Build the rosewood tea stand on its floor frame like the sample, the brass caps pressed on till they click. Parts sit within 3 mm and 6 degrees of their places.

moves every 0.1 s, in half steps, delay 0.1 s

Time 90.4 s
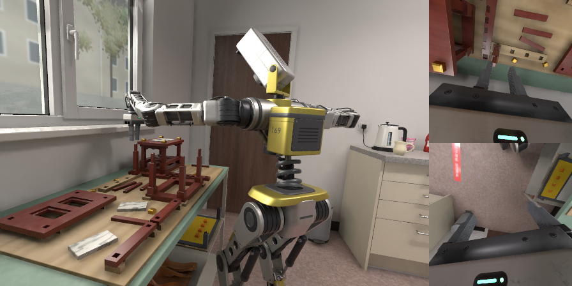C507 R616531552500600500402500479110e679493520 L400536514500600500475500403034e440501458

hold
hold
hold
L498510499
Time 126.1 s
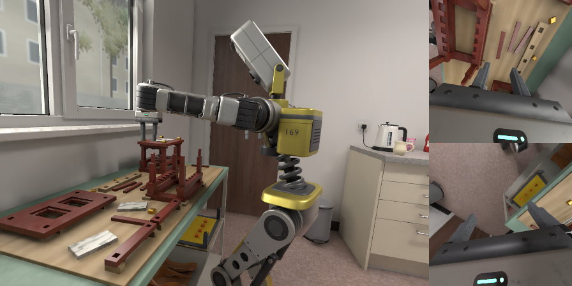C507 R563531562500600500423500436110e633494564 L427531483500600501402500517044e449488415

hold
hold
hold
hold
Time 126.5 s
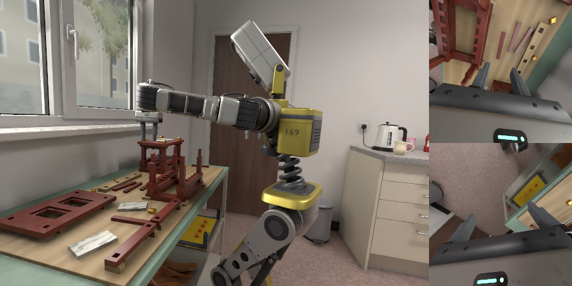C507 R563531563500600500423500436110e633494563 L427531484500600500402500518044e449488416

L500496500500500500488
hold
L500502500
L502518501
L500544500
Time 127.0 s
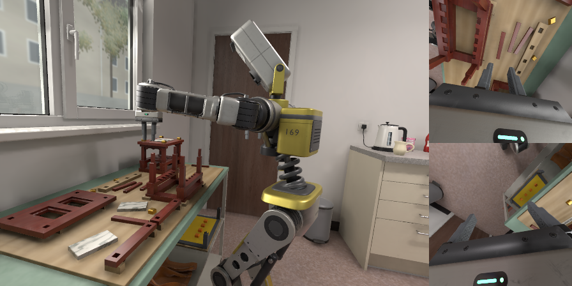C507 R564531563500600500423500436110e633494563 L427531484500600500402500518032e449488416

L500570500
L499598502
L499616502
L500624500e500548504
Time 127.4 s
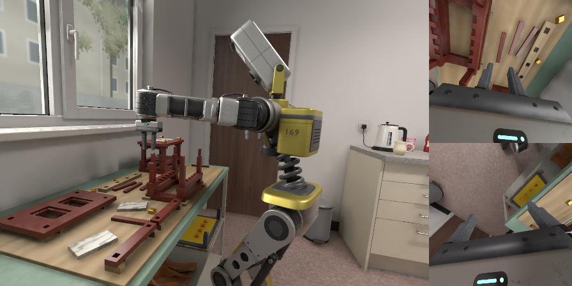C507 R564531563500600500423500436110e633494563 L427545484500600500402500518032e449494415

L500620500e502542505
L500604500
L500584500
L502556501
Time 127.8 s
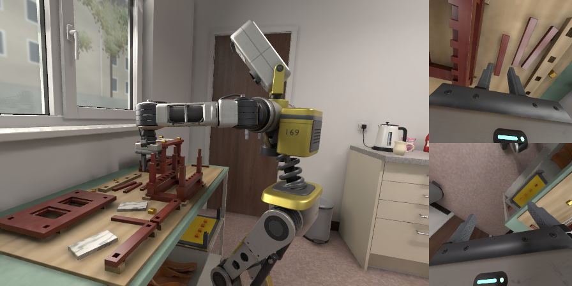C507 R564531563500600500423500436110e633494563 L427570484500600500402500518032e449504416

L500536500
L500516500
L500506500
hold
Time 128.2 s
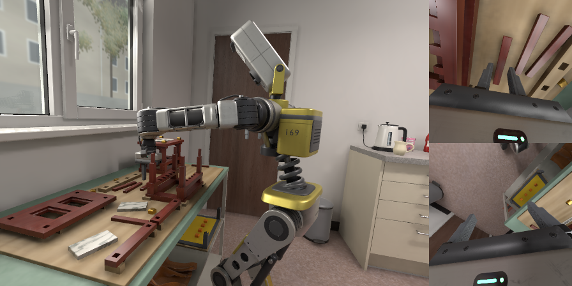C507 R563531563500600500423500436110e633494563 L427579484500600500402500518032e450508417

hold
L499514502
L499526502
L499530502
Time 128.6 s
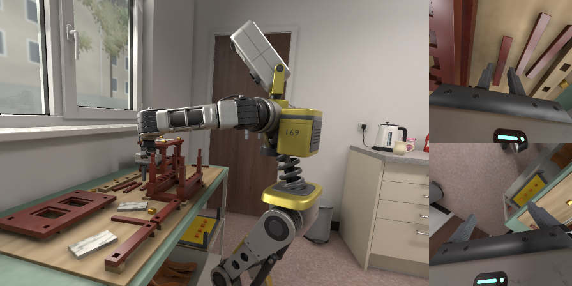C507 R564531563500600500423500436110e633494563 L427581484500600500402500518032e450508418

L500522500
L500516500
L498510499
hold
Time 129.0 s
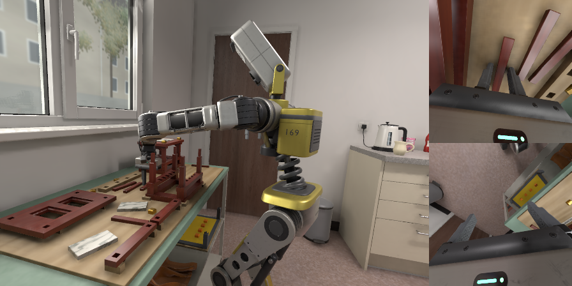C507 R563531563500600500423500436110e633494563 L427586484500600500402500518032e450511419

hold
hold
L500500500500500500468
hold
hold
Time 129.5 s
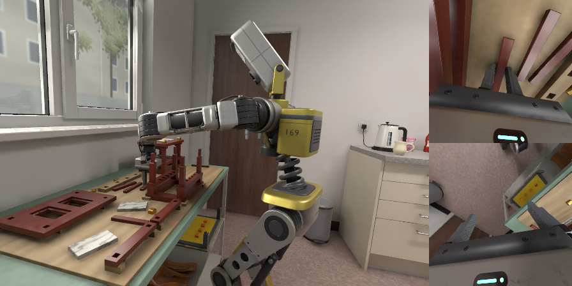C507 R563531563500600500423500436110e633494563 L427586484500600500402500518017e450511419

hold
L502492501
L502476501
L504452500500494500500
L510428499500488500500e493464487
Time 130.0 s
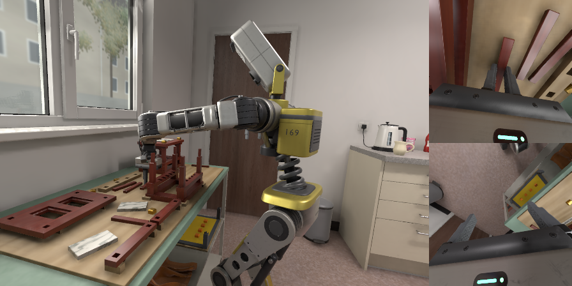C507 R563531563500600500423500436110e633494563 L427584484500600500402500518017e450510418

L526414498498472499500e495458481
L546412496498448499500e496462479
L562430496499432497500e498472474
L569452495501422498500e499482481
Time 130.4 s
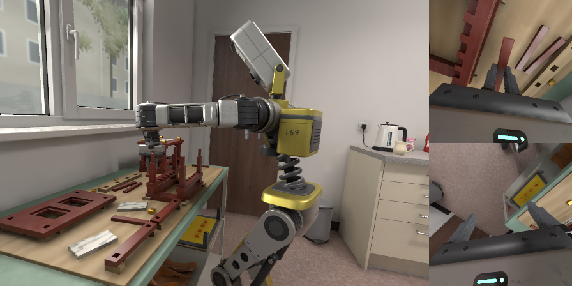C507 R563531563500600500423500436110e633494563 L433567484500600500400500496017e449503414

L574476495500418500500e500488484
L574492495498418499500
L574502495499418497500
L574512495501418498500
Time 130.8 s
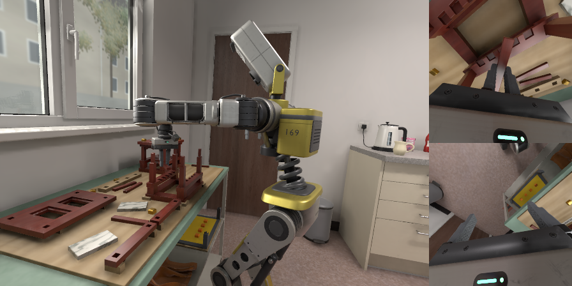C507 R564531563500600500423500436110e633494563 L448560483499600500419499442017e449500411

L567520494500424500500
L558522495500434500500
L543524497499450497500
L526522498501470498500
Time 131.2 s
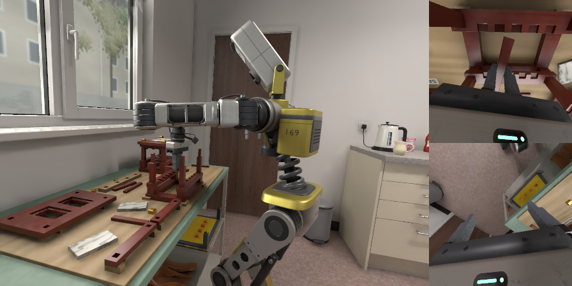C507 R563531563500600500423500436110e633494563 L462564481500600500461500408017e449503411

L512518500500486500500
L504508500
hold
hold
